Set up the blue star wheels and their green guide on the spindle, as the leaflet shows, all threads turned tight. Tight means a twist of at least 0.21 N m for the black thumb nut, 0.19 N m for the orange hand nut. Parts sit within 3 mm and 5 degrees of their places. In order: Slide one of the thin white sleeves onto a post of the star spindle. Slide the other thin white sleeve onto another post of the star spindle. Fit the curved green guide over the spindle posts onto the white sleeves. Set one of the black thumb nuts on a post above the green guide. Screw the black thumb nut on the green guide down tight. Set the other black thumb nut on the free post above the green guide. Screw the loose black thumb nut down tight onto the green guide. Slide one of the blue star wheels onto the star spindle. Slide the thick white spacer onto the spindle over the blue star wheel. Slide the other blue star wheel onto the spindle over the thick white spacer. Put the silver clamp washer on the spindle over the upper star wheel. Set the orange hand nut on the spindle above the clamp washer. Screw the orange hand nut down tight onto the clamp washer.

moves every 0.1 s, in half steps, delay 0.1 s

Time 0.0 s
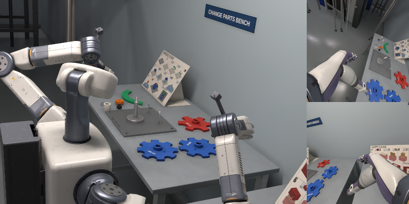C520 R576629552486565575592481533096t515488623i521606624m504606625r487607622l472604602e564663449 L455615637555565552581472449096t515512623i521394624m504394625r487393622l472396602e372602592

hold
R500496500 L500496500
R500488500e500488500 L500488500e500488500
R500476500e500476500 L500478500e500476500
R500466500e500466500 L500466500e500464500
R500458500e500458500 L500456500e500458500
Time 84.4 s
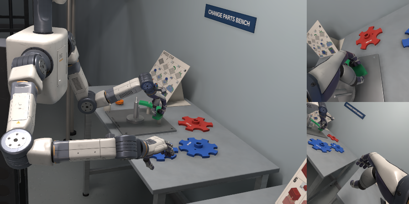C520 R517664554533586538557450565056t515511625i521582626m504582625r488583622l473585609e409640510 L521692733501600500436500423039t515481625i524426626m508427625r490460566l479461560e428678715

L472504552499494502500m499499500e482504502
L492504552499494502500m500497500
L515504543499494502500i500493501
L534504529500494500500i501491501
L546502514i501494500
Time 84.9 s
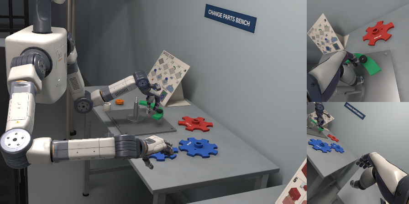C520 R516663554533586538556450565056t515511625i521582626m504582625r488583622l473585609e409639511 L515692744500600500440500420038t515481625i523429625m506427625r490460566l479461560e425678717

L551504501i502492501
L541502493
L519502494i500501500
Li499503500
Li499504500
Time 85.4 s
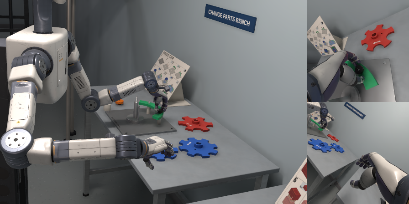C520 R517664554533586538557450565056t515511625i521582626m504582625r488583622l473585609e409639510 L525693745500600500441500419042t515481625i524422626m506426625r490460566l479461560e433676716

Li500502500
hold
Lt500494500i500506500m500504501
hold
Lt500494499i500506499m500505500
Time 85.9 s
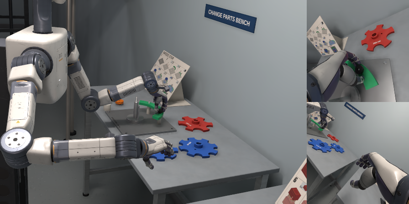C520 R517664554533586538556450565056t515511625i521582626m504582625r488583622l473585609e409639511 L525693745500600500441500419038t515480625i524427626m506427625r490460566l479461560e433676716

Lt500494500i500507500m500506500
Lt500495500i500504500m500506500
Li499500500m500505500
L500500500t501495499i499504499m500502499
Lt502484495i499510497m500506497r500500498l500500498
Lt502480494i499513497m500509496r500500497l501500497
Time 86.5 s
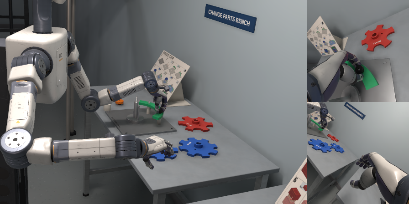C520 R517663554533586538556450565056t515511625i521582626m504582625r488583622l473585609e409639511 L524693745500600500441500419024t515472625i524433626m506434626r490460566l479461559e433676716

Lt502481494
L500500500500504500500t502481494m500509497r500500497l501499497
L500500500500532500500t502480494i498512497r500500497
L500500500500566500500t502478493i498513496m499510496l500500498
L501500498500592500500t501476492i498515496m499510496r500500497l500500498
L501500498500606500500t500473490i498517495m500511495l500500498
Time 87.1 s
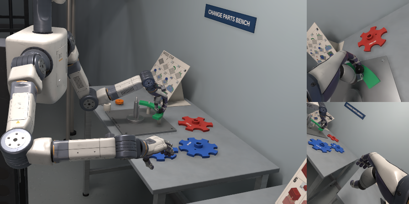C520 R517664554533586538556450565056t515511625i521582626m504582625r488583622l473585609e409639511 L524693745500600500425500434023t517472625i524433626m506435625r490460561l479460555e429676721

L501500498500610500500r500499497l500499498
L499500496498612499500l500499498
L499500496498614499500t496474490i498518494m500510496r500499498
L498500493498606499500
L498498493498576499500t490475490r499499499l500499499
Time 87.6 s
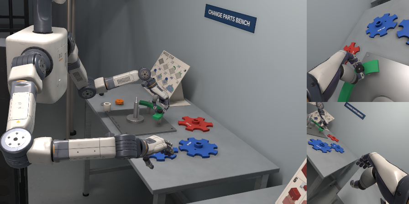C520 R517663555533586538556450565056t515511625i521582626m504582625r488583622l473585609e409640511 L525693746500600501403500525021t523470624i524432626m505437624r490459558l479459552e424666744

L498498495498542499500
L497498497498518499500t486476491i498516495r499499499
hold
Lt484475490r500499499
hold
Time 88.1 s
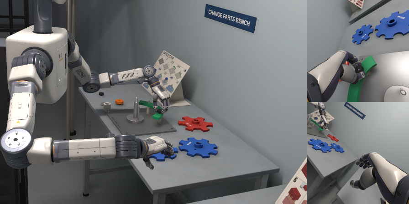C520 R517664554533586538556450565056t515511625i521582626m504582625r488583622l473585609e409639510 L525693745501600500418501558019t525470624i523434626m505437625r490458556l478458551e428661749

L499498497499508502500
L498498499501538503500
L498498499502566501500
L498498499500560500500
L498498499500536500500
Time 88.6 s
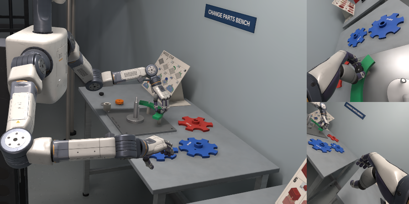C520 R517664554533586538556450565056t515511625i521582626m504582625r488583622l473585609e409639510 L525693745501600500438500578020t524470624i523434626m505436625r490457556l478458551e434656750

hold
hold
L499498502499504502500t484476490i499513496m502512495
hold
hold
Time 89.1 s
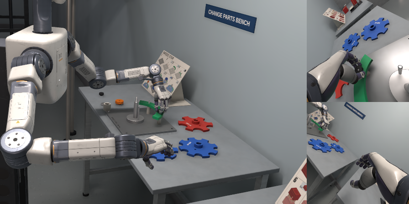C520 R517663554533586538556450565056t515511625i521582626m504582625r488583622l473585609e409639510 L524693745500600500446500584019t524469624i525435625m504435625r490457556l478458551e436655750

L498498499500538500500
L498500499500570500500
L500498500500564500500i497509497m501514494
L509498505501536498500i498505498
Lt496478492i497508497
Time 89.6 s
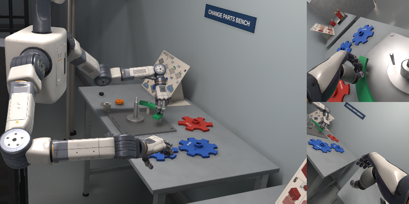C520 R516663554533586538556450565056t515511625i521582626m504582625r488583622l473585609e409639510 L523693744500600500476500597014t523467623i525440624m506434625r490457556l478458551e444650749

L509496503501506498500
hold
hold
L508498503500536500500
L508498503500566500500
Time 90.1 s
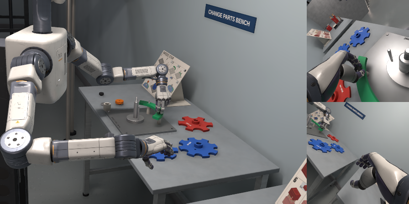C520 R516663554533586538556450565056t515511625i521582626m504582625r488583622l473585609e409639510 L523694745500600500485500599013t526464623i524439624m506434625r490457556l478458551e448647748

L508498503502558501500
L506496502503534499500
L508496503501514498500
Lt490484493i499511497m499515495
hold
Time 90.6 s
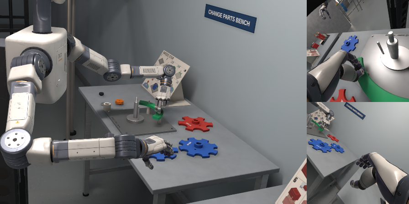C520 R516663554533586538556450565056t515511625i521582626m504582625r488583622l473585609e409639511 L523694745500600499520501598006t529459621i523441624m507435625r490457556l478458551e456642746

hold
Lt493485494
Lt492493497i499503498m500509496r500501502l500501501
Lt492509502i500493501m500499499r500501503l501501503
Lt491520503i501486501m500492500r500502508l501502507
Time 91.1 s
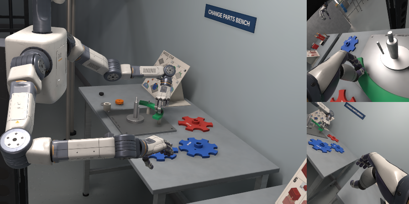C520 R516663554533586538556450565056t515511625i521582626m504582625r488583622l473585609e409639510 L523694745500600499521501598007t529460622i524441624m506435625r490458557l478459552e456642746

Lt490521503i501485501m500492500r500501505l500501505
Lt488519502i500490500m500493500
Lt492507500i499497500m500497500r500500502l500500502
Lt496500500
Lm500501500r500500502
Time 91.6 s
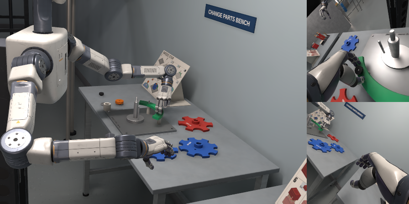C520 R517664554533586538556450565056t515511625i521582626m504582625r488583622l473585609e409639510 L525693745500600500520500598042t515483624i524426625m506426625r490459564l478461558e457641745

Lr500500502l501500501
Lt500499500
hold
hold
L497486501500496500500t500502500i500497500m500497500
L494472506500488500500
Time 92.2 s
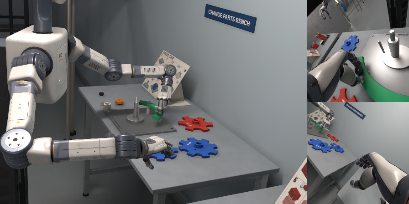C520 R517664554533586538556450565056t515511625i521582626m504582625r488583622l473585609e409639511 L524693745500600500520500598039t515480625i523427625m506427625r490460566l479461559e457641745

L482466521500474500500
L466466537500462500500
L451470555500454500500
L441476566500450500500
L435482573498448499500e402520544
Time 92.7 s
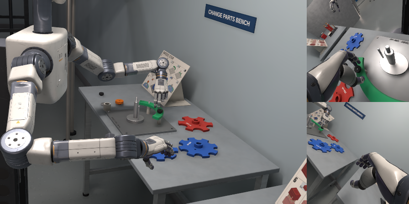C520 R517664554533586538556450565056t515511625i521582626m504582625r488583622l473585609e409640510 L518685752500600501495500600043t515482625i523424625m506424625r490460566l479461559e444645754

L431486576498448499500
L429492577500448500500
L428494581499448502500
L428498581499448502500
L427500583500448500500
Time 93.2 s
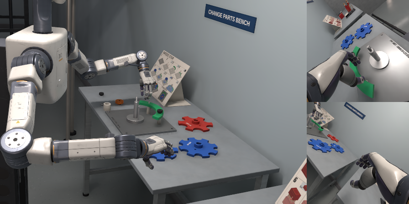C520 R517663554533586538556450565056t515511625i521582626m504582625r488583622l473585609e409640511 L500682772500600500449500586043t515482625i523424625m506424625r490460566l479461559e418648764

L423504583500448500500
L424504584500450500500
L424506584502448501500
L424508584501448503500
L424510586499448502500
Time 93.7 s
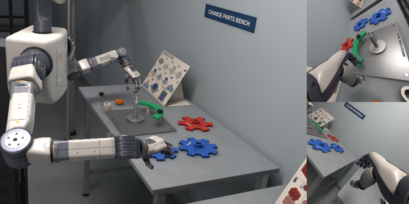C520 R516663554533586538556450565056t515511625i521582626m504582625r488583622l473585609e409639511 L481682794501600500415501553043t515482625i523424625m506424625r490460566l479461559e398651764

L424512586500448500500
L424514586502448501500
L425516582501448503500
L427518583501448503500
L428522581500448500500
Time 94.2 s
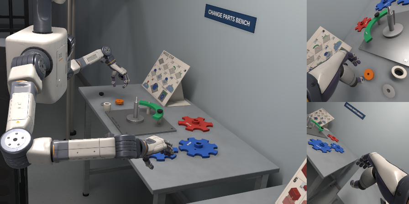C520 R516663554533586538556450565056t515511625i521582626m504582625r488583622l473585609e409640511 L460685816500600500400501509043t515482625i523424625m506424625r490460566l479461559e387654760

L430522580500448500500
L431526578502448501500
L434530575502448501500
L438536570501448503500
L445540561501450503500
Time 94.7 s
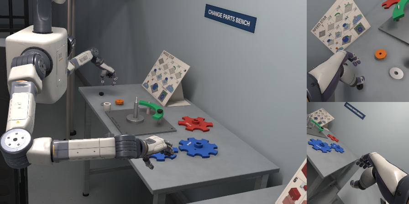C520 R517663554533586538556450565056t515511625i521582626m504582625r488583622l473585609e409639511 L442691837501600500407501462043t515482625i523424625m506424625r490460566l479461559e382654759

L457542551502456501500
L474538533500464500500
L488532517500476500500
L498520506501488503500
hold
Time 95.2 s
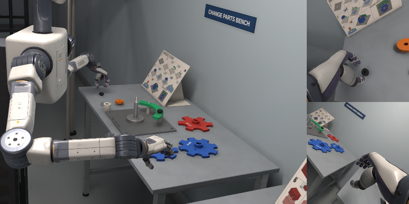C520 R517663554533586538556450565056t515511625i521582626m504582625r488583622l473585609e409639511 L431701849501600499428500431043t515482625i523424625m506424625r490460566l479461559e384656758

L503502499
hold
hold
hold
L500518500
L500534500501500498500
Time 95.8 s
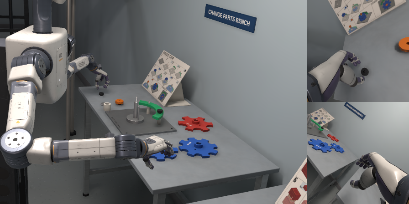C520 R517663554533586538556450565056t515511625i521582626m504582625r488583622l473585609e409639511 L432701849500600500428500431043t515482625i523424625m506424625r490460566l479461559e384656758

L500544500
L502542501
L500534500
L500524500
L500514500
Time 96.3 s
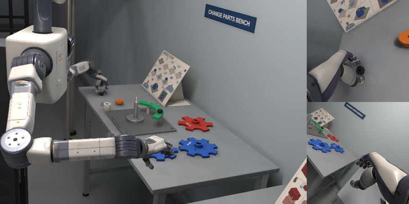C520 R517663554533586538556450565056t515511625i521582626m504582625r488583622l473585609e409639511 L432712849501600500428501431043t515482625i523424625m506424625r490460566l479461559e386658757

hold
hold
Lt500493500i500506500m500506500
Lt501496500i500502500m500502500
Lt501484497i500507499m500507498r500500498l500500499
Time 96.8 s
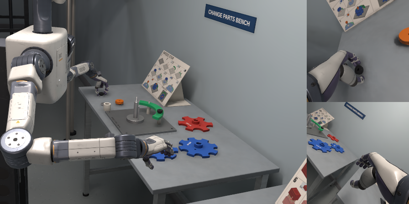C520 R517663554533586538556450565056t515511625i521582626m504582625r488583622l473585609e409639511 L432713849501600500428501431037t515479625i523427625m506427625r490460566l479461559e387658757

Lt500495500i500505500m500505500r500501500l500501500
hold
Lt500501500i500500501m500500501r500500501l500500501
Lt502484495i499506498m500505498r500499498l500499499
Lt503471489i499513496m500511495r500500497l501500497
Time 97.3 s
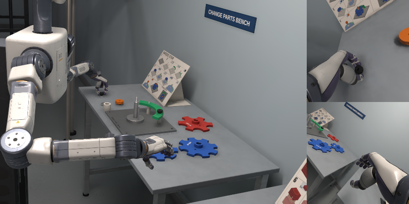C520 R517664554533586538556450565056t515511625i521582626m504582625r488583622l473585609e409639510 L432713849501600500428501431027t515473624i523431626m506431625r490460566l479461559e387658757

Lt503470488i498515495m500514494r500500497l501500497
Lt503470488i498516495m499516494r500500497l501500497
Lt503471488i498516495r500500497
Lt503472489r500500497l500500498
Lt503474490i498514496m500514495r500500497l500500498
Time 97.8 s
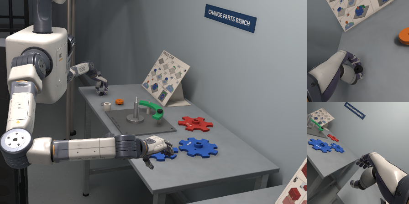C520 R517663554533586538556450565056t515511625i521582626m504582625r488583622l473585609e409639511 L432713849501600500428501431022t516469623i524433625m505432625r490460561l479461555e387658757

L500498500t502477492i498512497m500512496l500499498
L503488499500498500500t502479492i499510497m500511496r500499497l500499498
L507476492500496500500t502481493m500510496l500499498
L525466477500492500500t501482494i499509497
L543460460500490500500t501483495i499509498r500499499l500499499e499526472
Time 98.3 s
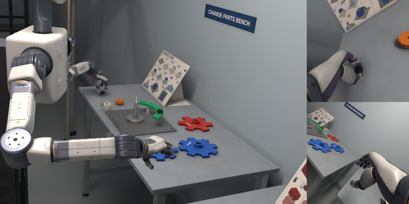C520 R517663554533586538556450565056t515511625i521582626m504582625r488583622l473585609e409639511 L433710848501600500429501429022t516470623i524433625m505432625r490459557l479460552e386658756

L564456444500486500500t501482494
L577456431500486500500t502481494r499499499l500499499
L582460427500486500500m500509497r499499499
L582464427501486498500
L582468427501486498500
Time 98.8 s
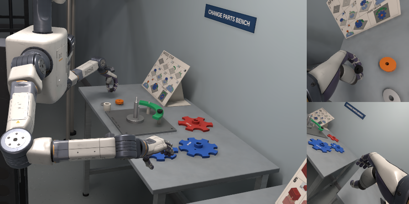C520 R517664554533586538556450565056t515511625i521582626m504582625r488583622l473585609e409639510 L451699831501600501439501421023t515470624i524433625m506432625r490458556l478458551e387666748

L582470427498486499500
L585470426498486499500
L585472426500486500500
L586472424500486500500
L583474425500486500500
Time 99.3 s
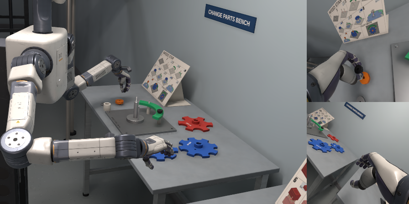C520 R517663554533586538556450566056t515511625i521582626m504582625r488583622l473585609e409639510 L473691812501600502450502414023t515470624i524433625m506432625r490458556l478458551e398671741

L583476425500486500500
L586478424500486500500
L586482424500486500500
L585486426500486500500
L582490427500484500500
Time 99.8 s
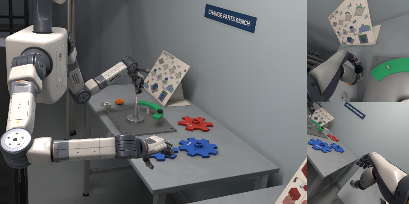C520 R517664554533586538556450566056t515511625i521582626m504582625r488583622l473585609e409639510 L495685792501600503462503408023t515470624i524433625m506432625r490458556l478458551e416674735

L577496431500486500500
L558506448500488500500
L537514466500490500500
L516516484
L503512497
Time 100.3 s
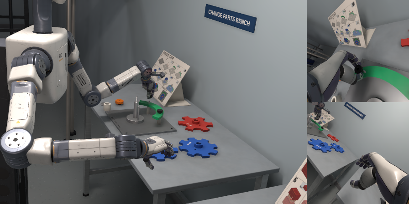C520 R517664554533586538556450565056t515511625i521582626m504582625r488583622l473585609e409639510 L510686779501600503472503404023t515470624i524433625m506432625r490458556l478458551e431673727

L497508501
L500504500
hold
hold
L500500500
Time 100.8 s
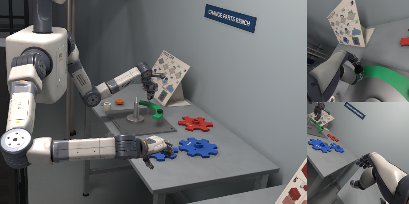C520 R517663554533586538556450565056t515511625i521582626m504582625r488583622l473585609e409639510 L510687779501600503472503404023t515470624i524433625m506432625r490458556l478458551e431673727

hold
L498502499500498500500
L499506502499498497500
L499510502
L499510502
L500508500
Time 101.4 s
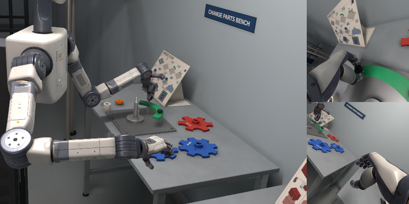C520 R517664554533586538556450565056t515511625i521582626m504582625r488583622l473585609e409639511 L510689779502600502473503404023t515470624i524433625m506432625r490458556l478458551e430673726

L500508500
L500508500
L500510500
L500512500
L500512500i498508498m500510496r500499500
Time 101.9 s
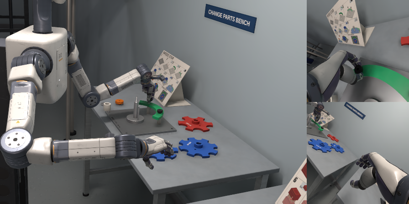C520 R517663554533586538556450565056t515511625i521582626m504582625r488583622l473585609e409639511 L510691779502600502473503404023t515470624i524433625m506432625r490458556l478458551e430674726

L500510500
L500506500
hold
hold
L500502500500516500500
L498502499500532500500t502480493m500511496
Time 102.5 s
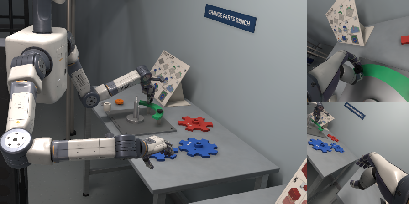C520 R516663554533586538556450565056t515511625i521582626m504582625r488583622l473585609e409639511 L510693779502600502473503404023t515470624i523433625m506432625r490457556l478458551e429674725

L498502499500540500500
L498502499500542500500
L498502499500542500500t501479493i499510498
L498502499498538499500t501484495i499508498m500509497
L500502500498524499500t500495498i500503499m500503499
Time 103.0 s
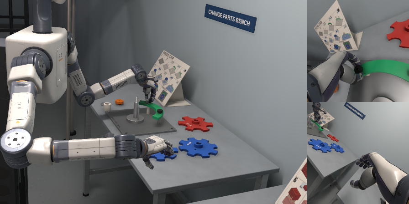C520 R516663554533586538556450565056t515511625i521582626m504582625r488583622l473585609e409639511 L509693779502600502443503418022t516469623i523432625m506432625r490457556l478458551e421674731

L500502500t500501500i500499500m500499500
Lt500503500i500497500m500497500
Lt500505500i500495500m500495500
Lt499509500i500494500m500493500r500500503l500501504
Lt499508501i500496500m500495501r500501504l500501503
